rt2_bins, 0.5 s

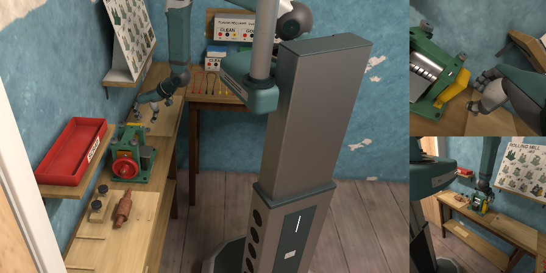R 357 391 148, 10 9 -99, 60 79 13, 38, tips 15 21 124, 24 74 126, 6 73 125. Base. Camera -790 652 890, 74 -33 -58, -39 -92 2

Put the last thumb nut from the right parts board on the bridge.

0 193 112 66 115 144 93 155 128 128 128 128 128 128 128 128 128 128 128 128
